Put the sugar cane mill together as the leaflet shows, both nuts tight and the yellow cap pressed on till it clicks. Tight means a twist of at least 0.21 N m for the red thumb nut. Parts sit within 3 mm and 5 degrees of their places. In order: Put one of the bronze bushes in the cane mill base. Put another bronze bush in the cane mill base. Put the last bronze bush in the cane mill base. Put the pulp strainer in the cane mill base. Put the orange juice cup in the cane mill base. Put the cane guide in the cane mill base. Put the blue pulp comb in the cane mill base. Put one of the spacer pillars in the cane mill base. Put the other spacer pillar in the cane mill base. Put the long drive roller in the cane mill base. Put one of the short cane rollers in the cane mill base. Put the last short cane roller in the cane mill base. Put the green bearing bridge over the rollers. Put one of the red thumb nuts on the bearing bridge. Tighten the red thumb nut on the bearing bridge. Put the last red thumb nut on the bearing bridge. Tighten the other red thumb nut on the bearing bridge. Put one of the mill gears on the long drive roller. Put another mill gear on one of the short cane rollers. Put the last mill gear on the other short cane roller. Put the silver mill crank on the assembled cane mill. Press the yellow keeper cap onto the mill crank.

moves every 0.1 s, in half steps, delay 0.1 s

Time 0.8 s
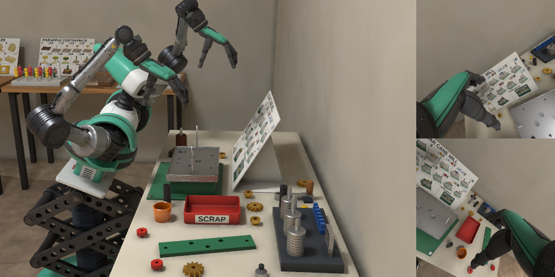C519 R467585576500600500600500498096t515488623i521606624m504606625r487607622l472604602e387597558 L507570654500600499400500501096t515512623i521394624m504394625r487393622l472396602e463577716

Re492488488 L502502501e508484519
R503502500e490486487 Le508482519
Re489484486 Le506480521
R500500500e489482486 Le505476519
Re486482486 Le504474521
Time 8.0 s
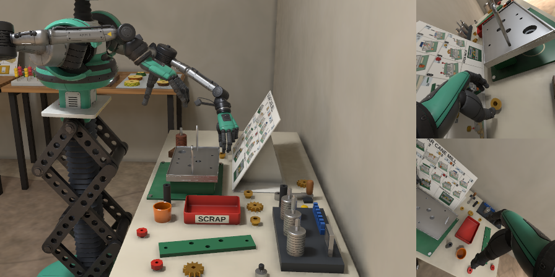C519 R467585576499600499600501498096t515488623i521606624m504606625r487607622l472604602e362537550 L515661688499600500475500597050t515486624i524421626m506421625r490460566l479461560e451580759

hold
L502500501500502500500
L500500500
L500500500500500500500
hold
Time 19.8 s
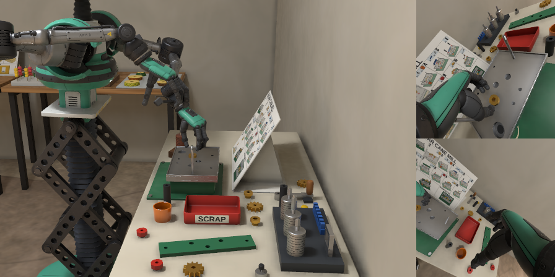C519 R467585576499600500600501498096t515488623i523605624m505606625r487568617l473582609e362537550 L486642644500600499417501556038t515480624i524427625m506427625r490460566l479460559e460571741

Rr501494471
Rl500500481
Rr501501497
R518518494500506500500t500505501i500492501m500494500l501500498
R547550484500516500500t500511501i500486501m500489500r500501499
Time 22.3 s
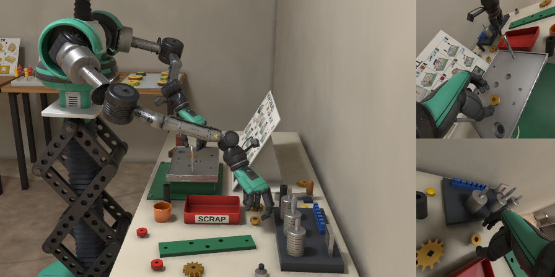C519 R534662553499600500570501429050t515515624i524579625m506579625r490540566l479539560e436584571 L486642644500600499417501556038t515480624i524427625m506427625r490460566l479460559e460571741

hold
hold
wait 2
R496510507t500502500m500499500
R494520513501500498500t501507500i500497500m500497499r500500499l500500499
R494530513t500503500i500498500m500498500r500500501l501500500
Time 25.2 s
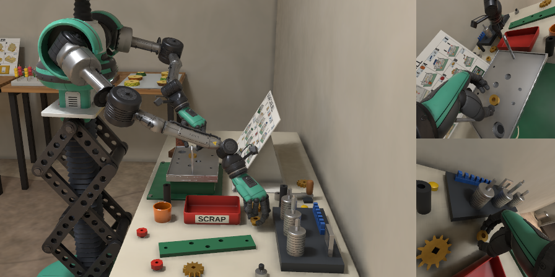C519 R533668554500600500570500428022t516528624i524565625m506565626r490540563l479539557e437587573 L486642644500600499417501556038t515480624i524427625m506427625r490460566l479460559e460571741

Rt500513497r500500497l501501498
Rr500500497l500500498
Rl500500498
R500494500t501514496r500501497l500500498 L500492500
R500470500i499493498l500501498 L500456500
R499442502t501515496m500492497 L500418503
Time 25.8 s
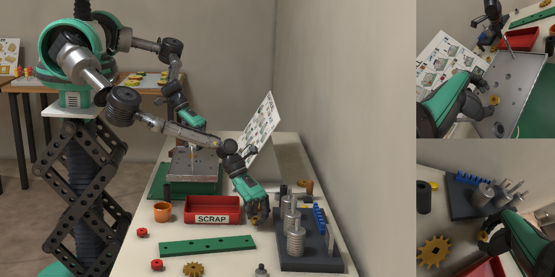C519 R533668555500600500570500428022t515527624i524565625m506564625r491540559l479539553e437587573 L486642644500600499417501556038t515480624i524427625m506427625r490460566l479460559e460571741

R493420512500496500500t501516496r499501499l500501499e478464454 L495402512501502498500e506448521
R484416526500492500500i499492498m500491496r499501499l500501499 L489412522503504500500e502448530
R468436554499484502500t501517495 L482436544502508501500e491458552
R454462581500478500500r500501499l500501499 L475460565502514501500
R443482601500472503500m500491497r500502499 L466482586502518501500
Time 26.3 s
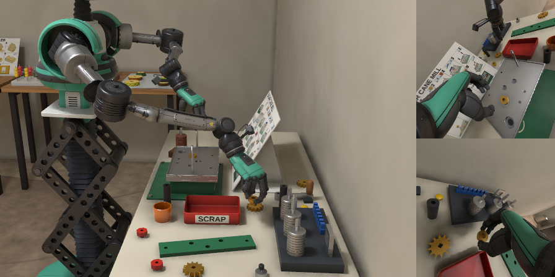C519 R531651559501600500573499432021t515528624i524564625m506564625r490542557l478541551e430580563 L484622648500600499419501558038t515480624i524427625m506427625r490460566l479460559e460561748

R442484602502472501500 L463494596502520501500
R441486604502472501500 L463508596502520501500
R441488604502472501500 L467522584502518501500e444496584
R441488604499470502500 L473546561502514501500e457508555
R442488602499470502500 L484568539e473522530
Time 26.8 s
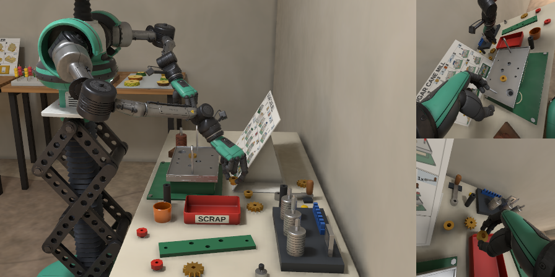C519 R517647585501600500587499450021t516528624i524565625m506564625r490543556l478542551e422578557 L476622670501600500429500570038t515480624i524427625m506427625r490460566l479460559e449558771

R442488602500470503500 L492592519502504501500
R444488604502472501500 L499596507
R442488602502472501500 L500566500
R442486602502470501500e508506506 L500526500
R442486602500470500500e515506510
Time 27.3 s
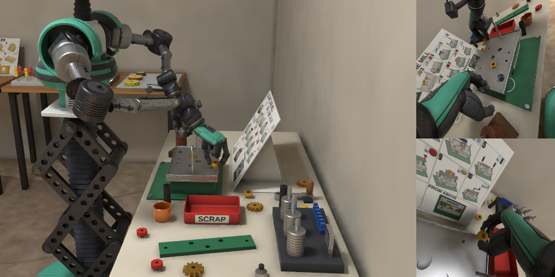C519 R503644610501600500596499473021t516528624i524565625m506564625r490543556l478542551e420579556 L474641676500600501432499573038t515480624i524427625m506427625r490460566l479460559e445567774

R446488598500472500500
R461508569502482501500
R478524539502490501500
R492528516499496502500
R496518507
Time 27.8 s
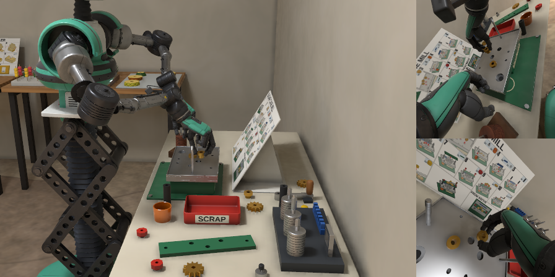C519 R492644630501600500600499492021t516528624i524565625m506564625r490543556l478542551e423582559 L474641676500600501432500573038t515480624i524427625m506427625r490460566l479460559e445567774

R499508502500498500500
hold
hold
hold
hold
R492502506
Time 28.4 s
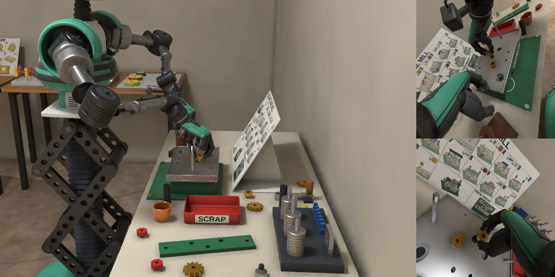C519 R492646631501600500600499494021t516528624i524565625m506564625r490543556l478542551e423583560 L474641676500600501432500573038t515480624i524427625m506427625r490460566l479460559e445567774

R486504514501500498500
hold
R495500506
hold
hold
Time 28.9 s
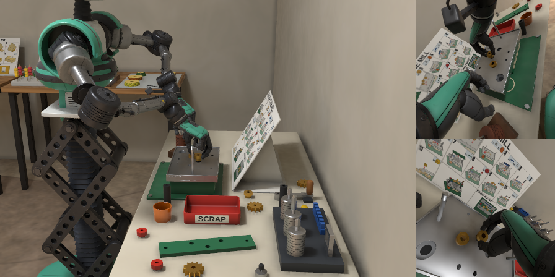C519 R490647633501600501600499494021t516528624i524565625m506564625r490543556l478542551e423584560 L474641676500600501432500573038t515480624i524427625m506427625r490460566l479460559e445567774

hold
R500502500498500499500
R500506500496500499500
R500508500
R500506500 L500500500
hold
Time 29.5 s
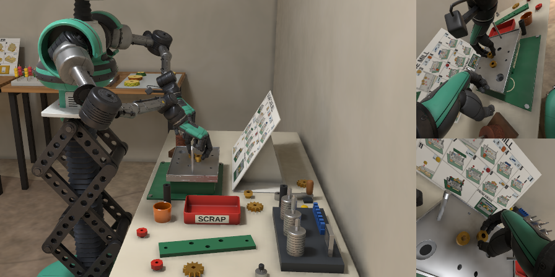C519 R490648633502600499600498494021t516528624i524565625m506564625r490543556l478542551e423585561 L474641676500600501432499573038t515480624i524427625m506427625r490460566l479460559e445567774

hold
R498500499
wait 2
R500502500
R500506500
R499512502
hold
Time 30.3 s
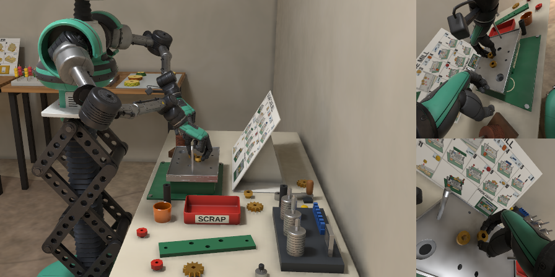C519 R490649633502600499600498494021t516528624i524565625m506564625r490543556l478542551e423585561 L474641676500600501432499573038t515480624i524427625m506427625r490460566l479460559e445567774

hold
hold
Rt500512497i498494498m500493497
Rt500504499i499498499m500497499
Rt500499500i500501500m500501500
Rt500499500i501501500m500501500
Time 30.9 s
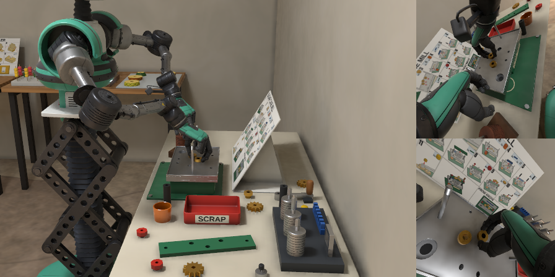C519 R490650633502600499600498494022t515528624i524565625m506564626r490543556l478542551e423586561 L474641676500600501432499573038t515480624i524427625m506427625r490460566l479460559e445567774

Rt500498500i501502500m500502500
Rt500498500i500502500m500502500
Rt500494500i500506500m500507500r500499501l500499501
Rt500492500i499506500r500499502
Rt500492500r500498506l501498505
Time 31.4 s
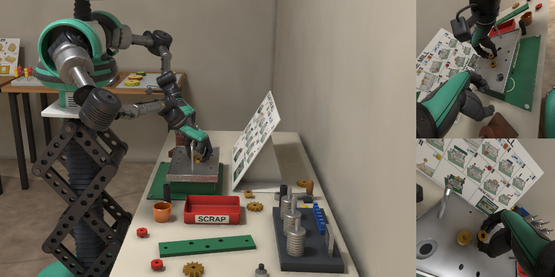C519 R490650633502600499600498494028t515525624i524569625m506568626r490543556l478542551e423586561 L474641676500600501432499573038t515480624i524427625m506427625r490460566l479460559e445567774

Rt500494500r500499504l501499504
Rt500496500m501501499r500497504l500500505
Rr500499505l500499504
Rt500499500l500499504
hold
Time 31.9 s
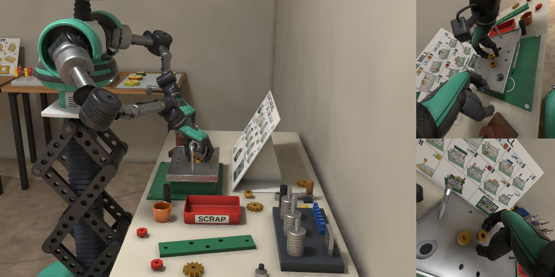C519 R490650633502600499600498494041t515517624i524573625m506574625r490540562l478540557e423586561 L474641676500600501432499573038t515480624i524427625m506427625r490460566l479460559e445567774

Rt500501500
R500490500r500500501
R500480500t500502500
R500464500t500503500
R500458500
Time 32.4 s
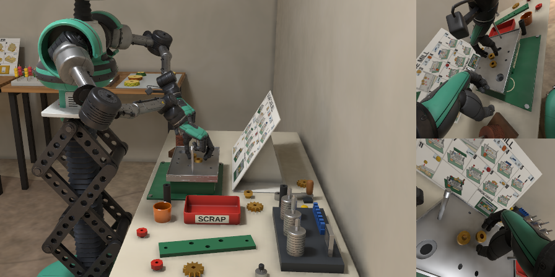C519 R490648633502600499600498494040t515518624i524573625m507574625r490540566l478539560e423585561 L474641676500600501432499573038t515480624i524427625m506427625r490460566l479460559e445567774

R500468500
R500486500
hold
hold
R515500484502500501500t500496500i500504500m500504500
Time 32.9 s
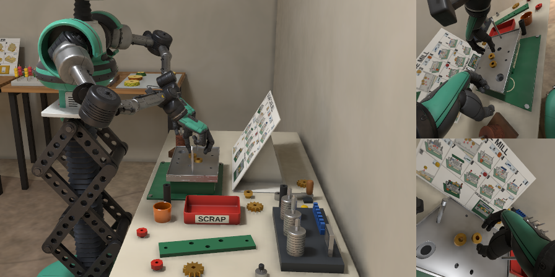C519 R490643633502600499600498494038t515520624i524573625m507574625r490540566l478539560e423583560 L474641676500600501432499573038t515480624i524427625m506427625r490460566l479460559e445567774

R531500466503500500500t500494500i500506500m500506500
R541500453503498500500
R541500453503498500500e491476485
R540500455503498500500
R540500455503498500500
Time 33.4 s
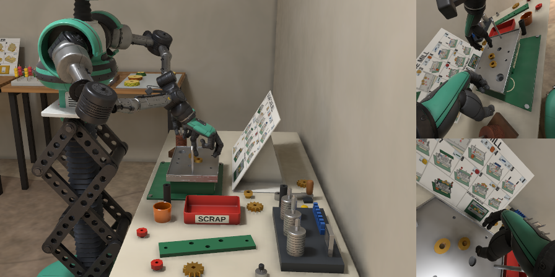C519 R498643624501600500600499495050t515514624i524579625m507580625r490540566l478539560e422580558 L474641676500600501432500573038t515480624i524427625m506427625r490460566l479460559e445567774

R540502455
R540502455503498500500
R540502455
R538500454503498500500
R540498455
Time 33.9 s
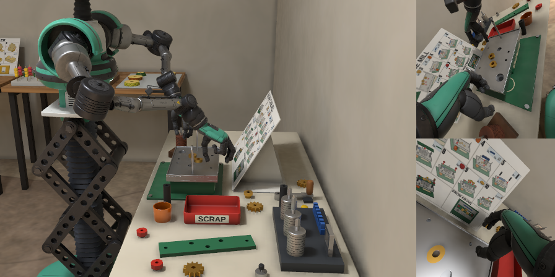C519 R507644613501600502600499496050t515514624i524579625m507580625r490540566l478539560e421577556 L474641676500600501432500573038t515480624i524427625m506427625r490460566l479460559e445567774

R540500455503500500500
R540500455503498500500
R540502455503498500500
R540500455503498500500
R539502459
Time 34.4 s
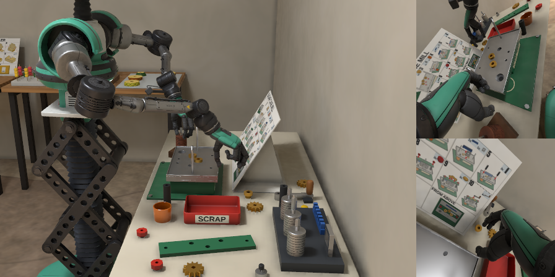C519 R517644602500600505600500498050t515514624i524579625m507580625r490540566l478539560e421576556 L474641676500600501432500573038t515480624i524427625m506427625r490460566l479460559e445567774

R538510469503500500500
R538522482
R539532493503500500500
R540538505e534516531
R539542509
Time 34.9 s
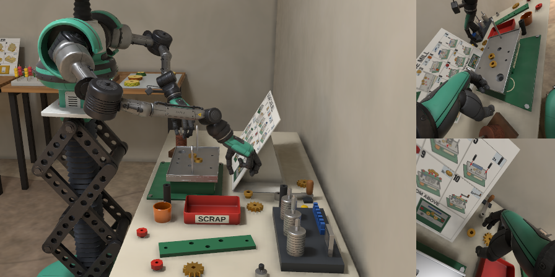C519 R527649596500600507600500498050t515514624i524579625m507580625r490540566l478539560e426578559 L474641676500600501432500573038t515480624i524427625m506427625r490460566l479460559e445567774

R536542509501500498500
R526546506
R514546501
R506534499500500500500
R501516498
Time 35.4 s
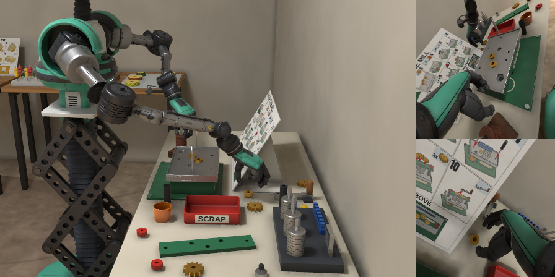C519 R534660598500600508600500499050t515514624i524579625m507580625r490540566l478539560e433583567 L474641676500600501432499573038t515480624i524427625m506427625r490460566l479460559e445567774

hold
R499500502
hold
hold
R500500500
hold
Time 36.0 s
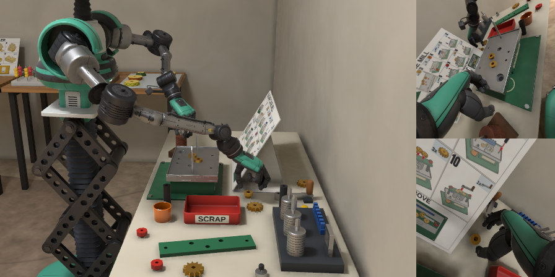C519 R534662598500600508600500499050t515514624i524579625m507580625r490540566l478539560e434584568 L474641676500600501432499573038t515480624i524427625m506427625r490460566l479460559e445567774

hold
R494512508t500502500
R491524514500502500500t500507500i500498500m500498500r500500499l501500499
R491534514t500503500r500501500l501500500
R495530506t500503500r500501500
R497522503t500508499i500495500m500495500r500500498l500500499
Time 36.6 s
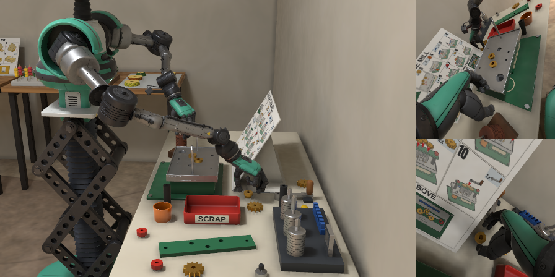C519 R532666600500600508600500498044t515518624i524578625m507578625r490540566l479539559e434586570 L474641676500600501432499573038t515480624i524427625m506427625r490460566l479460559e445567774

Rt500501500i500499500m500499500r500499500l500500501
Rt500498500m500499500r500500501
Rl500500501
hold
Rt500504500i500496500m500496500
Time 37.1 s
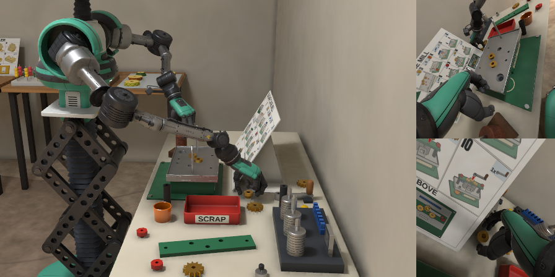C519 R532668600500600508600500498043t515518624i524576625m507576625r490540566l479539560e434587571 L474641676500600501432500573038t515480624i524427625m506427625r490460566l479460559e445567774

hold
Ri500496500m500496500
Rt500503500i500496500m500496500
Rt500503500i500496500m500496500
Ri500496500m500496500
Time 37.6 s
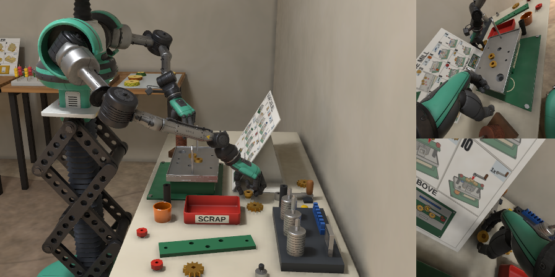C519 R532668600500600508600500498032t515523624i524571625m507571625r490540566l479539560e434587571 L474641676500600501432499573038t515480624i524427625m506427625r490460566l479460559e445567774

Rt500503500i500496500m500496500
Rt500503500i500496500m500496500
Rt500504500i500496500m500496500
Rt500501500i500496500m500495500
Rt500502500i500499500m500499500
Rt500509498i499497499m500497498r500500498l500500498
